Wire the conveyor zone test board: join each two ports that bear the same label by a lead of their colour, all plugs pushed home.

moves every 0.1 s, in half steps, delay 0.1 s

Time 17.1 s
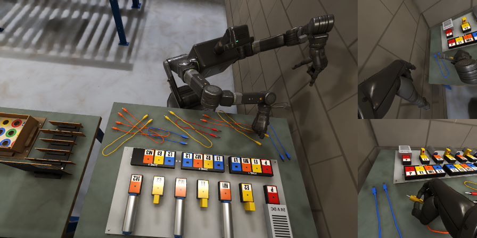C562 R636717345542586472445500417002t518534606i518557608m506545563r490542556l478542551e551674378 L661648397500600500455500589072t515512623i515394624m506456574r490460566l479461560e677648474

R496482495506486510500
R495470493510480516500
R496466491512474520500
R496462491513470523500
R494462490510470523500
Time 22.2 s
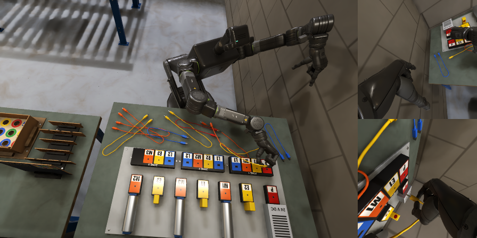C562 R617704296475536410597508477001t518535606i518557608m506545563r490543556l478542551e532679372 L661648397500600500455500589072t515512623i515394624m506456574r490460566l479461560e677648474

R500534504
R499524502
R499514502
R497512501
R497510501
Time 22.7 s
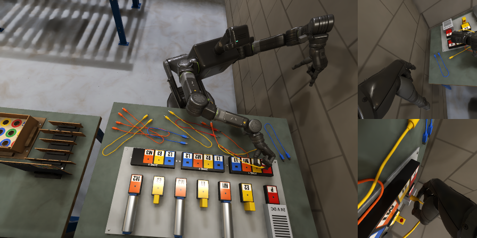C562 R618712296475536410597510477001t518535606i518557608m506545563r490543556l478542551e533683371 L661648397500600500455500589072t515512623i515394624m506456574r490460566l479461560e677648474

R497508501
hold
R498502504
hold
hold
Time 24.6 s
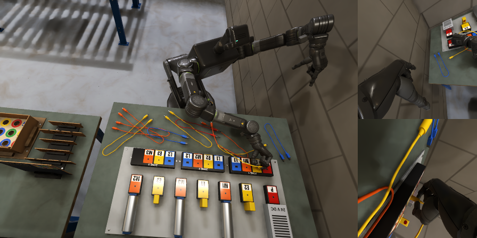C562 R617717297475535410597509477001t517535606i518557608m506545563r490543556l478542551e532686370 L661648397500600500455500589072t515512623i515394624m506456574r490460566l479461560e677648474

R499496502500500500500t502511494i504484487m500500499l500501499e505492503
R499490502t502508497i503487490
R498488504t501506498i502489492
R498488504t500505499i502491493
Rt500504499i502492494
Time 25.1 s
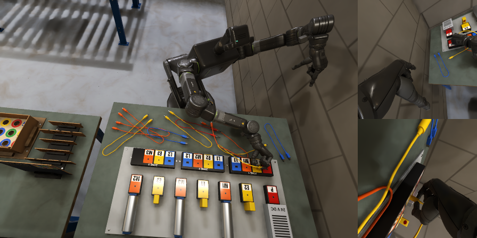C562 R618716297475536410597509477002t518534606i518557608m506545562r490543556l478542550e532685370 L661648397500600500455500589072t515512623i515394624m506456574r490460566l479461560e677648474

Rt500503499i502493494
R496492503t499503498
Ri501494495m500500501
Ri501494496
hold
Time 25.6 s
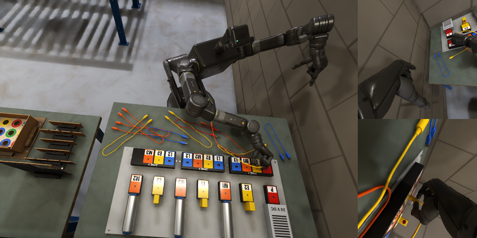C562 R618715297475535410597509477003t519533607i519557607m506545562r490543556l478542550e532684370 L661648397500600500455500589072t515512623i515394624m506456574r490460566l479461560e677648475

Rt500502499i501497498
Rt501500500i500500501m500500499
R499500502t501499500i500501500
Rt501498500i500502500
R502482517t501496501i500503500
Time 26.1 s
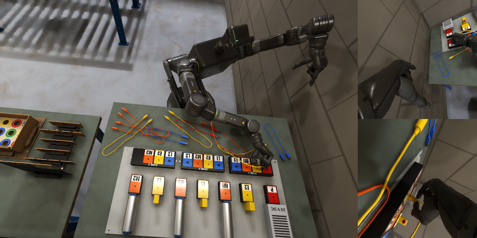C562 R618715297475535410597509477004t518533607i519557607m506545562r490543556l478542550e532684370 L661648397500600500455500589072t515512623i515394624m506456574r490460566l479461560e677648475

R508448545t500496500i499503500
R506418562506500497500t500496500i499506501m500499505r500498504l500500502
R494406560517502493500t499498500i499506501m500499506r500499504l500499504
R469418551527506491500t499499500m500500507r500498507l501498504e473450513
R443438549534506491500m500500506l501497506e450458510
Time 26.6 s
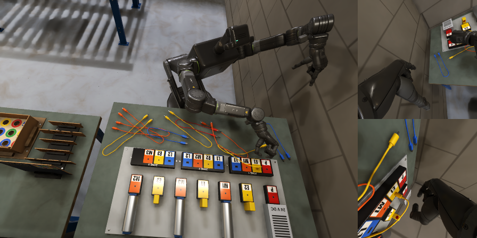C562 R618699309476543413597508477012t519528607i518565608m506544567r490542559l478542553e530676372 L661648397500600500455500589072t515512623i515394624m506456574r490460566l479461560e677648474

R424462551538506488500m500500505r500500503e428476508
R414472552539506486500m500499504r500500502l500500503e420488506
R410486557540506487500r500500502l500500502e418498507
R412492556540504489500e419506508
R412490556540504489500t499500500r500500502e419506512
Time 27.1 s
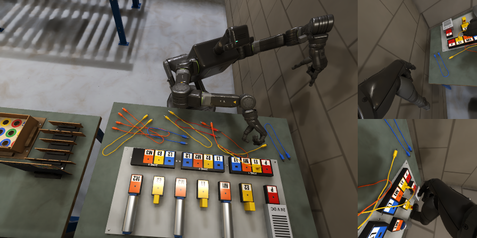C562 R598693323478571433596506474012t518528607i518566608m506543574r490541565l478539559e512670374 L661648397500600500455500589072t515512623i515394624m506456574r490460566l479461560e677648474

R413492559540506489500
R411492558540506487500l501500500
R412494556539506486500
R412492556539506486500
R412492556539504486500
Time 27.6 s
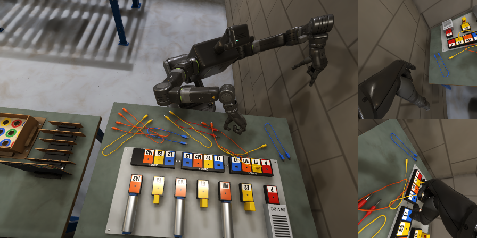C562 R576692339485591461596504472012t517528607i518566608m506543574r490541566l479539559e491673379 L661648397500600500455500589072t515512623i515394624m506456574r490460566l479461560e677648474

R412492556539504486500e430524531
R412494556540504487500e432522535
R414492557540504487500
R413492559539504486500
R413494559539504486500
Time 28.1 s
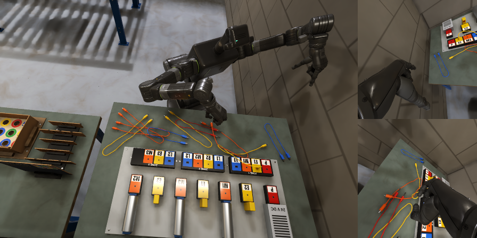C562 R554690354497600494596501471012t517528607i518566608m506543574r490541566l479539559e473680387 L661648397500600500455500589072t515512623i515394624m506456574r490460566l479461560e677648474

R412494556540504487500
R422494550536504487500 L501498503
R440494538528502490500
R461496527519502494500
hold
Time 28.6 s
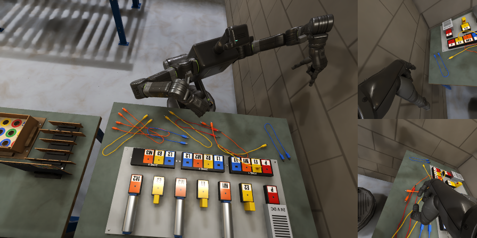C562 R536689368508597523595499469012t517528607i518566608m506543574r490541566l479539559e459689397 L661648397500600500455500589072t515512623i515394624m506456574r490460566l479461560e677648474

hold
hold
hold
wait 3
R503498504
hold
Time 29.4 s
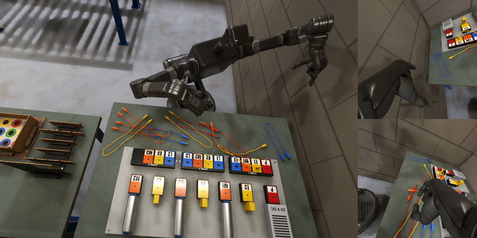C562 R535689368508597525595500468012t517528607i518566608m506543574r490541566l479539559e458690398 L661648397500600500455500589072t515512623i515394624m506456574r490460566l479461560e677648474

hold
hold
B502499495
B507496482
B513492464
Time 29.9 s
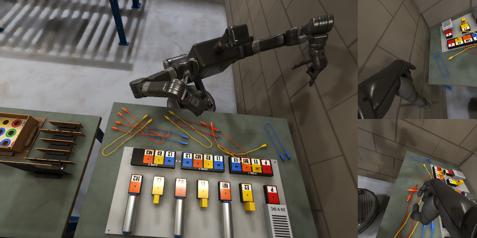C562 R534689368508597525594500467012t517528607i518566608m506543574r490541566l479539559e458690398 L660648396500600500456500590072t515512623i515394624m506456574r490460566l479461560e677648473

B519489448
B522487439
B523487439
B520488447
B515491460
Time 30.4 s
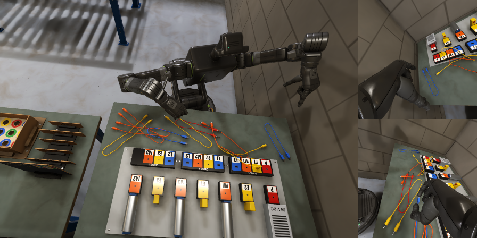C562 R507690363513596523586500449012t517528607i518566608m506543574r490541566l479539559e440690407 L636648364500600501474499597072t515512623i515394624m506456574r490460566l479461560e670648441

B507496479
hold
hold
hold
hold
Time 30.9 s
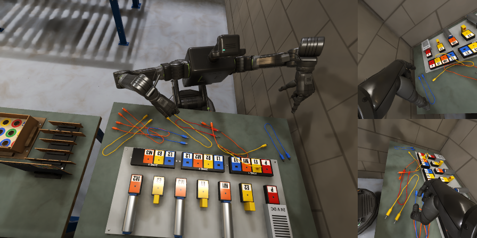C562 R500689364514597521583500444012t517528607i518566608m506543574r490541566l479539559e433690412 L629647359500600500480500598072t515512623i515394624m506456574r490460566l479461560e665648429

hold
hold
hold
L501500504
R502498502 L487514503500506502500t500494502i500505502
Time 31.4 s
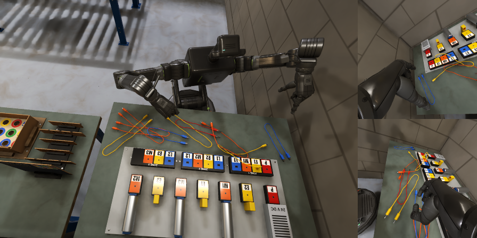C562 R499689363514597522583500444012t517528607i518566608m506543574r490541566l479539559e433690412 L628648358500600500480500598072t515512623i515394624m506456574r490460566l479461560e665648428

L473528502499514504500t500489502i500511502
L460540504498524508500t500489501i500511501
L454546504500534510500t500490499i500512496
L454548504499538512500t500492495i500510491
L453550502499538512500t500490490i500512484
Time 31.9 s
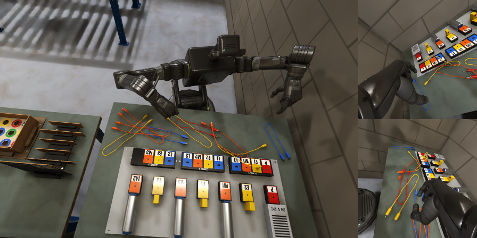C562 R499690363514597522583500444012t517528607i518566608m506543574r490541566l479539559e433690412 L619657358495600500499499600049t515498624i515411623m506456574r490460566l479461560e669653426

L452550504501538513500t501488483i501511486
L452550504503540513500t500490486i501510491e514538483
L452548504503538513500t500489492i501510498
L453548502503538513500t501490498i501505500
L452548504504538511500t501490499i500505500
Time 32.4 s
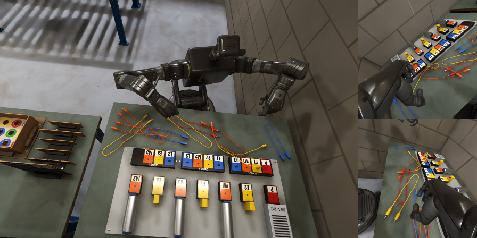C562 R499690363514597522583500444012t517528607i518566608m506543574r490541566l479539559e433690412 L606670358485599506533499595023t516481607i517429608m506456574r490460566l479461560e673663422

L453550502504538511500t500499500i500501500
L452548504506538511500t500501499i501504498m500500498r500500498l500500498
L450548504508540512500t500502500i500503500m500499500r499500500l500500499
L451548502508538510500t500497500m500500501
L453550502506538510500t501496500m500500501r500500501l500500501e477536462
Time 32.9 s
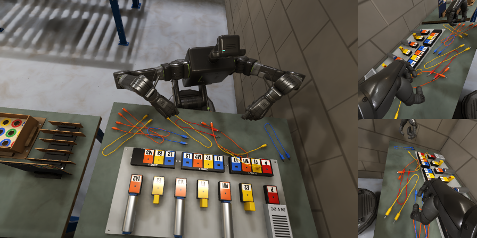C562 R499689363514597522583500444012t517528607i518566608m506543574r490541566l479539559e433690412 L593683359480596517563499578016t517476606i517433607m506456574r490460565l479461559e672674414

L452550504508538510500t500498499i500503499
L452548504509538508500t500495498i501506497m500500497r500500497l500499498
L450550504509538508500t500501500i500501500m500501500r501500500l501500500
L450550504509538506500t500500501i499498501m500500501r500500501
L450550504511538506500l500500501
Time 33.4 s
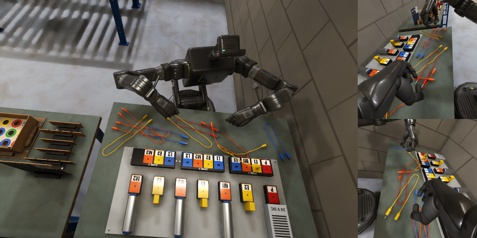C562 R499689363514597522583500444012t517528607i518566608m506543574r490541566l479539559e433690412 L580696360481593531586500552010t517472606i518437607m506457573r490460565l479461559e664684403

L452548504511538504500
L454550502511538504500i500499500
L458554503509538504500e436532466
L462558504510538502500e435532470
L469560503510536502500e434532473
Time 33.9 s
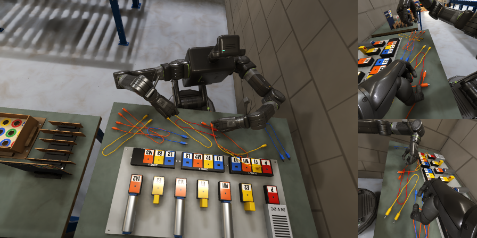C562 R499689363514597522583500444012t517528607i518566608m506543574r490541566l479539559e433690412 L568710360491589545598500519012t517472606i517434608m506456574r490460566l478461559e649694393

L479558504510528502500
L487550503506518501500
L495538503
L500522502
L502508502
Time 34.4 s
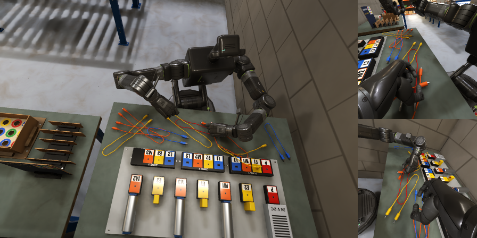C562 R499690363514597522583500444012t517528607i518566608m506543574r490541566l479539559e433690412 L564723361499586551600500501012t517472606i517434608m506456574r490460566l478461559e639702389

hold
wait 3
L503496503
hold
L503496505
hold
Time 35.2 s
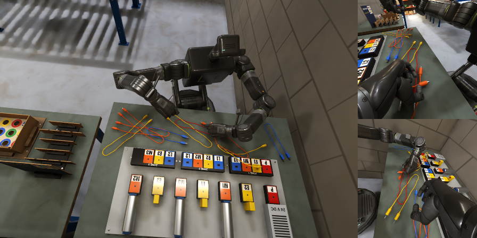C562 R499689363514597522583500444012t517528607i518566608m506543574r490541566l479539559e433690412 L564724361499586551600500502012t517472606i517434608m506456574r490460566l478461559e639703389

hold
hold
L504506509492502500500
L505518515484502499500
L506528518480502500500
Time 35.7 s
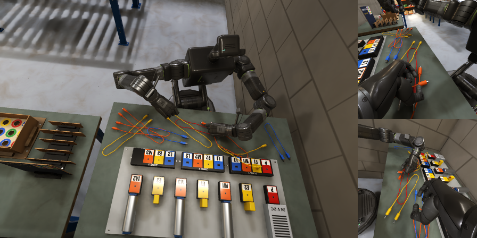C562 R499690363514597522583500444012t517528607i518566608m506543574r490541566l479539559e433690412 L564725362499588548600500501012t517472606i517434608m506456574r490460566l478461559e640703390

L505530515482502500500
L502524509488502499500
L501516504e506500501
Le502498500
L502500500
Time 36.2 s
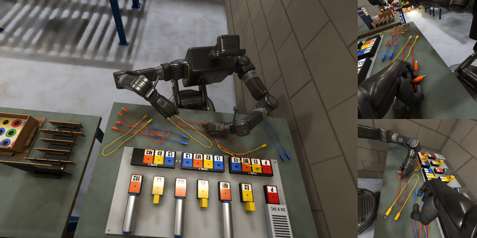C562 R499690363514597522583500444012t517528607i518566608m506543574r490541566l479539559e433690412 L565731364500592538600500499012t517472606i518434607m506456574r490460566l478461559e646705391

hold
hold
hold
hold
Lt500495500i500505501
hold
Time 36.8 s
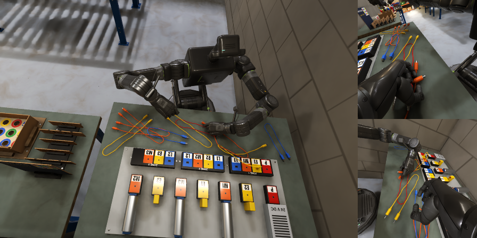C562 R499689363514597522583500444012t517528607i518566608m506543574r490541566l479539559e433690412 L565731364500592538600500499012t517472606i518434607m506456574r490460566l478461559e646705391

hold
Li501505500
Lt501499500i501505500
Lt501498500i501505500
Lt500497500i500503500
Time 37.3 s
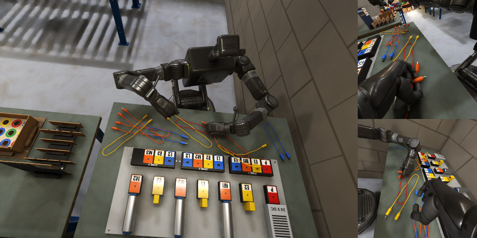C562 R499690363514597522583500444012t517528607i518566608m506543574r490541566l479539559e433690412 L565731363500592538600500499004t517467607i518440608m506456574r490460566l478461559e646705391

Lt500497498i500505498r500500499
Lt501487493i502514492m500500497r500500497l501500498
Lt503479486i505521485
L504480501t503476484i503522483m500500497r500500497l501500497
L505444497t504477485i501521485m500500497r500500497
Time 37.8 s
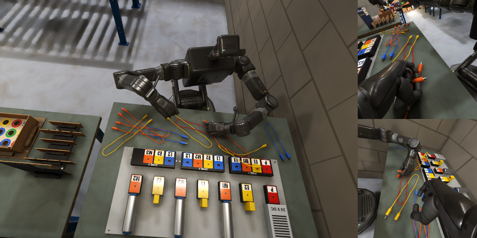C562 R499690363514597522583500444012t517528607i518566608m506543574r490541566l479539559e433690412 L565732363501592538600500500000t517465606i522444607m506456572r490460564l479461558e646705391

L508424491m500500497r500500497l501500498
L511434486m500500497r500500497l500500498
L511456488m500500497r500500497l500500498
L505478495
Lt504478486i505522484m500500497r500499497l500499498
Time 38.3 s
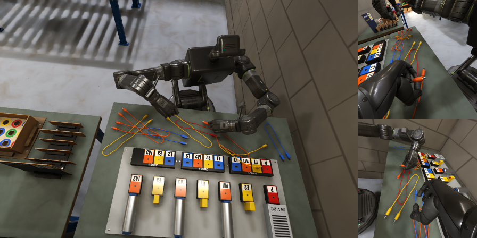C562 R499689363514597522583500444012t517528607i518566608m506543574r490541566l479539559e433690412 L567718361500592538600500500000t516463605i519444607m506456567r490460560l479461554e643698390

L502498502
hold
L503504507498500500500m500499498r500499499l500499499
L512530531494500501500e536516512
L521556554492498500500e562532524
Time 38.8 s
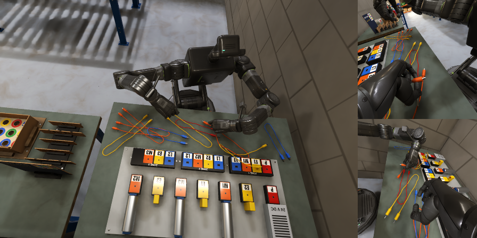C562 R499689363514597522583500444012t517528607i518566608m506543574r490541566l479539559e433690412 L567718361501593538600499499000t515463605i519444607m506456564r490459557l478459552e643698390

L522560550492498500500r499499499l500499499
L511544527
L502530511
L499520504
L502508502
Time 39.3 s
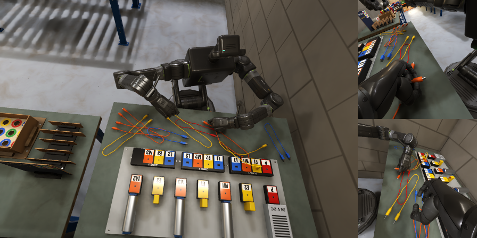C562 R499689363514597522583500444012t517528607i518566608m506543574r490541566l479539559e433690412 L570730369500594533600499501000t515463605i519444607m506455563r490458556l478458551e654705395

L503502503
hold
hold
hold
hold
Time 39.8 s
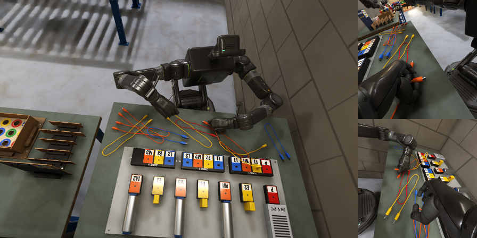C562 R499689363514597522583500444012t517528607i518566608m506543574r490541566l479539559e433690412 L570732369500594533600500500000t515463605i519444607m506455563r490458556l478458551e654706395

Lr500499500
Lt504484491i503517489m500500502r500500501l501501501
Lt503496498i501503497m500501507r500501504l501501503
Lt502507501i499492500m500500508r500502508l501503506
Lt502509502i498490501m500500506r500501506l501502507
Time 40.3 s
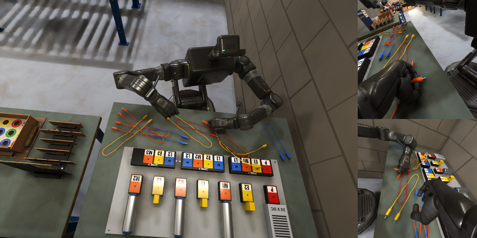C562 R499689363514597522583500444012t517528607i518566608m506543574r490541566l479539559e433690412 L570732369500594533600500500000t516464605i519443607m506456566r490458557l478459552e654706395

Lt501509502i498491500m500500505r500501504
Lt500504501i499496500r500500504l500500502
Lr500500505l500500502
Lt500499499i500501500r500500505
Lt500499500
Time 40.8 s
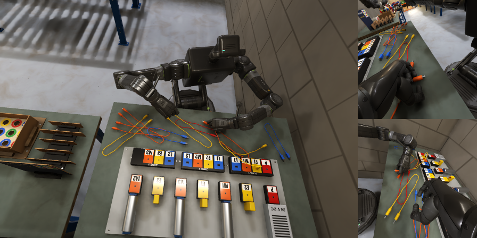C562 R499689363514597522583500444012t517528607i518566608m506543574r490541566l479539559e433690412 L570732369500594533600500501014t517473607i517433607m506456574r490460566l479461559e654706395

hold
hold
hold
L494498499498514502500r501500500
L490498498496526501500
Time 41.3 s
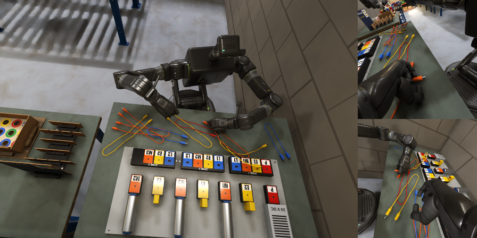C562 R499689363514597522583500444012t517528607i518566608m506543574r490541566l479539559e433690412 L570732369500594533600500501012t517472607i517433607m506456574r490460568l479461560e654706395

L492498500498520500500r500500499
L498498502498508500500
Lr499499499
L502500502
Lr500499499
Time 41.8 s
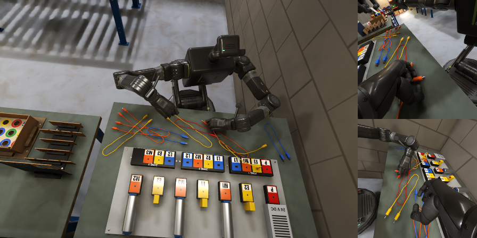C562 R499689363514597522583500444012t517528607i518566608m506543574r490541566l479539559e433690412 L568732368504595531599500488012t517472607i517433607m506456574r490460567l479461560e650706393

hold
L502498502r500500499
Ll500500499
hold
hold
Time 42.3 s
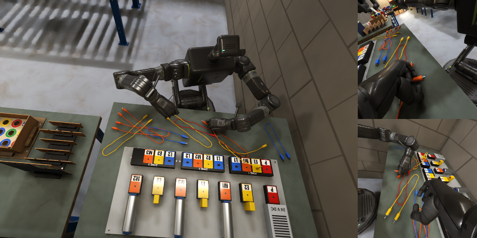C562 R499689363514597522583500444012t517528607i518566608m506543574r490541566l479539559e433690412 L568732368504595531599500488012t517472607i517433607m506456574r490459566l479461560e650706393

hold
L496498499
L493498496r500501501
L492498498
hold
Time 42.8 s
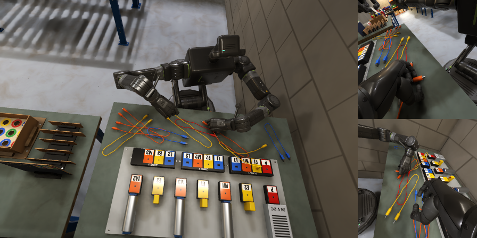C562 R499689363514597522583500444012t517528607i518566608m506543574r490541566l479539559e433690412 L568732368504595531599500488012t517472607i517434607m506456574r490460566l479461559e649706393

hold
hold
Lt500495500i500505501r500499500
hold
Li501505500
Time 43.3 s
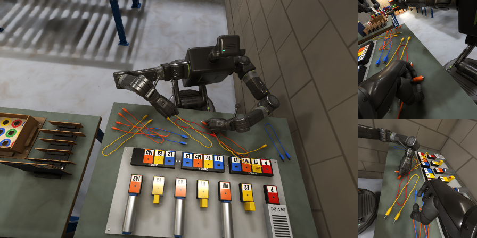C562 R499689363514597522583500444012t517528607i518566608m506543574r490541566l479539559e433690412 L567732368504595531599500488011t517471607i517434608m506456574r490460566l479461559e648706392

Li501506499
Li501506500
Lt500498500i500501500
Lt501496497i501505497
Lt502486492i503514491m500500498r500500497l500500498
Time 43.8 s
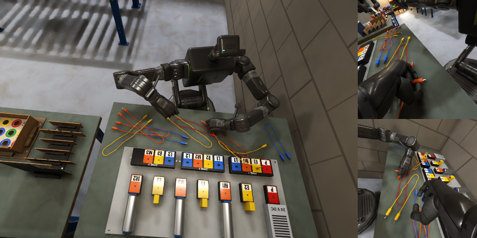C562 R499689363514597522583500444012t517528607i518566608m506543574r490541566l479539559e433690412 L567732368504595531599500488004t517467607i518441609m506456574r490460566l479461559e648706392

Lt503479486i505521485m500500497l501500497
Lt503477485i505522485m500500497r500500497
L502480498m500500497r500500497l501499497
L505446495m500500497r500500497e491466496
L508428490m500500497r500500497l500500498e487454495
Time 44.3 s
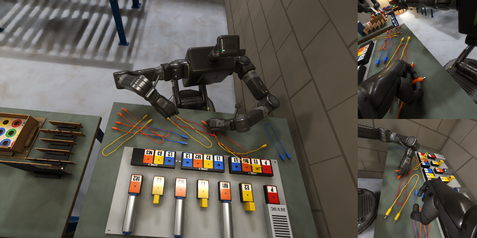C562 R499690363514597522583500444012t517528607i518566608m506543574r490541566l479539559e433690412 L567731367504595531599500488000t519465606i519443607m507456570r490460562l479461556e648705392

L511434486m500500497r500500497l500500498
L509458488498500500500
L505480495m500500497r500499497l500499498
L502494500
hold
